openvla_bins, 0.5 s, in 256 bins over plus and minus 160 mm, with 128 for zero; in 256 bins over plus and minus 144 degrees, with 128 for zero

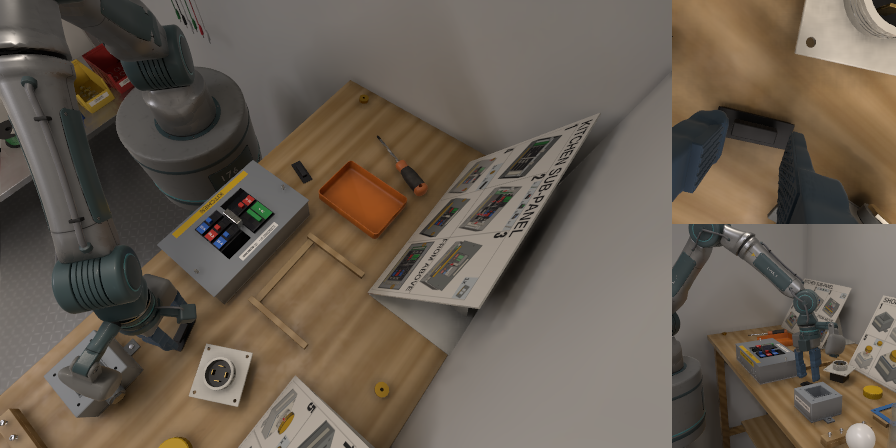R -303 212 647, -4 58 81, -27 78 -57, 41. Base. Camera 713, -1 -45 -89

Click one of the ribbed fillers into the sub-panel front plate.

128 135 144 128 128 128 117 128 128 128
